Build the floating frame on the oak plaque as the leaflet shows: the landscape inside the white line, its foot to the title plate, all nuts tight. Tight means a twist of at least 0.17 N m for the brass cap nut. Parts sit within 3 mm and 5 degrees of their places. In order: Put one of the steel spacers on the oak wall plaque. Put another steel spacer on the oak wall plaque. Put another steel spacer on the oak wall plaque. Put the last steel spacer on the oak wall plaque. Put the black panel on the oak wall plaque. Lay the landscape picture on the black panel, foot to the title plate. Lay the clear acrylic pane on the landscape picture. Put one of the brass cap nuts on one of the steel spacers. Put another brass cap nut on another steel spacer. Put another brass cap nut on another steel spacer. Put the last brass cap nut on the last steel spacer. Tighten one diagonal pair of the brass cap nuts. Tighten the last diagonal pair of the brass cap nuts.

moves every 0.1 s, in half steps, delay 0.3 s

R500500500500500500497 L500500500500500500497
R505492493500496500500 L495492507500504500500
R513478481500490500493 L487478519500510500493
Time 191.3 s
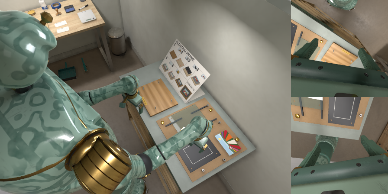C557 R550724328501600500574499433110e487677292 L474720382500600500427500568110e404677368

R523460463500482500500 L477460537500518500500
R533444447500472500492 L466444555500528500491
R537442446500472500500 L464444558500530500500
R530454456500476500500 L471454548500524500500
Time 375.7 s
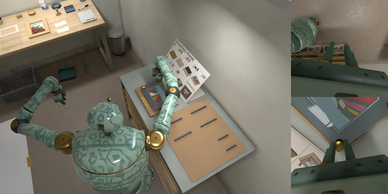C557 R520782479500600500401500513024e534726408 L346769424501600500482500598028e310731362

R504500497497624496500
R504500497499622496500
R503500495498622498500
R503500495498622498500e500502500
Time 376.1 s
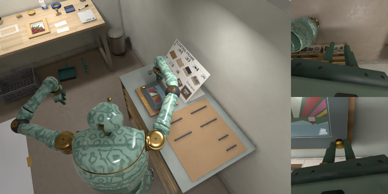C557 R519782479500600500458500591024e534722408 L345769424501600500482500598028e310731362

R503500495498622498500
R503500495498622498500
R501500496498622498500e500504500
R501500496498624498500
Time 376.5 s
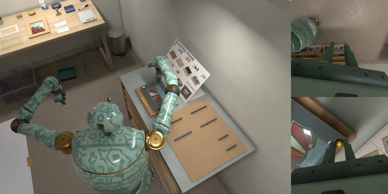C557 R519782479500600501545500589024e534721408 L345769424501600500482500598028e310731362

R501500496498624498500e500506500
R501500496498622498500
R501500496498622498500
R501500496500622498500e502500500
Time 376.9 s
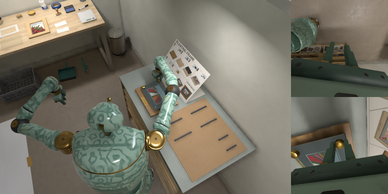C557 R520782479500600500598500520024e533721408 L346769424501600500482500598028e310731362

R501500496500622498500
R501500496498622498500e500506500
R502500498498622498500
R502500498498622498500
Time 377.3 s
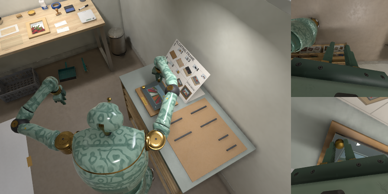C557 R520782479500600501577500436024e534721408 L346769424501600500482500598028e310731362

R502500498498624498500
R502500498498614498500
R502500498500572498500
R502500498500528498500
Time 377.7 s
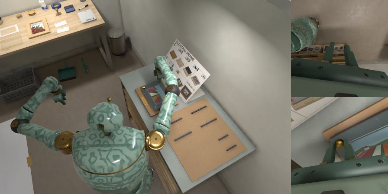C557 R520782479500600500509500400024e533721408 L346769424501600500482500598028e310731362

hold
hold
R502498498
R502496498
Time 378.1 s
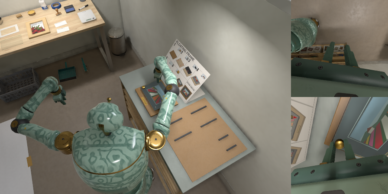C557 R520782479500600500455500410024e532720408 L346769424501600500482500598028e310731362

hold
hold
R502496498500498500516
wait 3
R498488498500498500500
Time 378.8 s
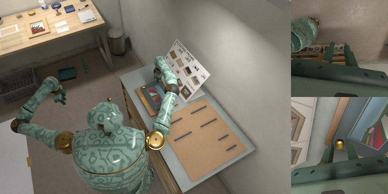C557 R520782479500600500456500410040e533719408 L346769424501600500482500598028e310731362

R495472495500492500500
R486470482500472500500
R475482464500442500500
R466494449500418500500
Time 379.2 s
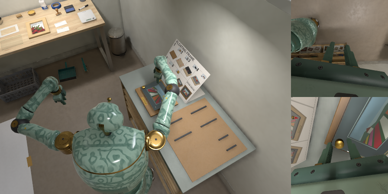C557 R520780479500600500457500410040e533719408 L346769424501600500482500598028e310731362

R460496440498404502500
R458496439498398502500e537494479
R455496437498396502500e531498482
R455498437498396502500e528504485
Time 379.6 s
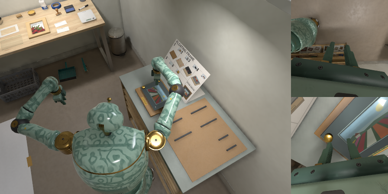C557 R513777469501600500510500401040e541715403 L346769424501600500482500598028e310731362

R457498437498396502500
R457496437498396502500
R455496437498396500500
R455498437500398500500
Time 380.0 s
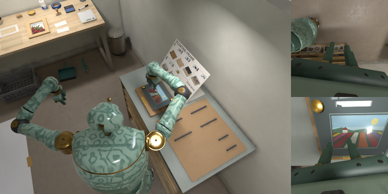C557 R504777457500600501576500435040e548715399 L346769424501600500482500598028e310731362

R455498437500396502500
R455498437498396502500
R455498437498396500500
R455498437498396500500
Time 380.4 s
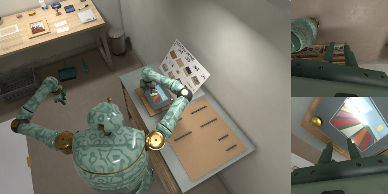C557 R494776444500600501600500504040e551718398 L346769424501600500482500598028e310731362

R456498439498398502500
R458498441498402502500
R463498446498410500500
R469498455500426500500
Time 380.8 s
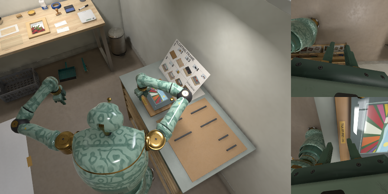C557 R485776431500600501569499572040e550722399 L346769424501600500482500598028e310731362

R478498468500448502500
R488498482498470500500
R497498493498488500500
hold
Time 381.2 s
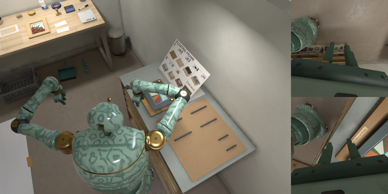C557 R479776422500600501525499597040e548724401 L346769424501600500482500598028e310731362

hold
hold
B501502495
B503505486
B505509475
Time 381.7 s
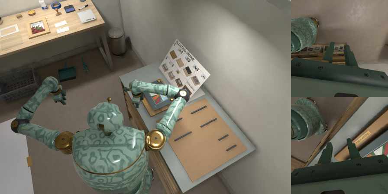C557 R478775421500600500516500599040e547724401 L346769424501600500482500598028e310731362

B507513465
B509516456
B511519447
B513522439
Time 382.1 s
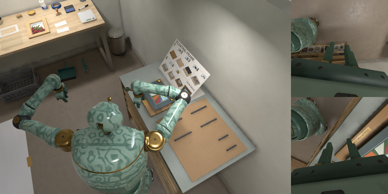C557 R481775420500600500522500598040e549724398 L349769430501600500487500599028e310731369

B514525432
B515527427
B516528422
B518528419
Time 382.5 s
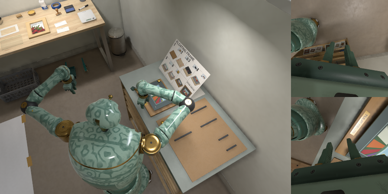C557 R491775418500600500540500592040e554724382 L363769452501600500506500600028e314731401

B518529417
R500500500 B518530417
B517530419
B517528421
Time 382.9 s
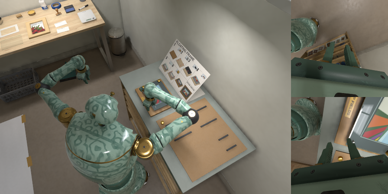C557 R501775412500600500557500582040e555724367 L383769472501600500526500597028e323731427

B516527425
B515525431
B514523436
B512520444
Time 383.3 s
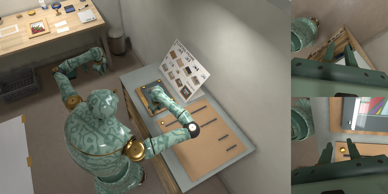C557 R511775404500600500575500566040e553724347 L411769490501600500548500588028e342731461

B510517452
B508514462
B505511472
B503507482
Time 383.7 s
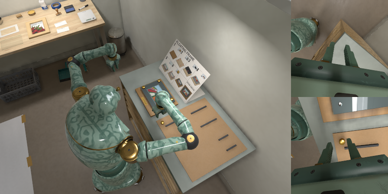C557 R518776396500600500586500550040e548724330 L436769499500600499564500577028e367731487

hold
hold
hold
hold
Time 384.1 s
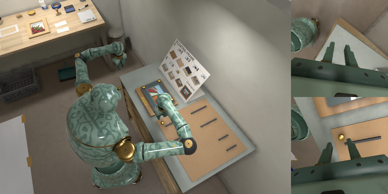C557 R520775393500600500589500545040e545724325 L444769501500600499569500573028e373731493

R502508498500484500500
R503518493500464500500
R506528491500446500500
R508532490502436500500
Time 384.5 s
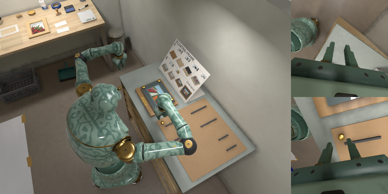C557 R520776393500600500587500549040e545725325 L444769501500600500569500573028e374731493

R506528491502442500500
R502520491500458500500
R501510496500478500500
hold
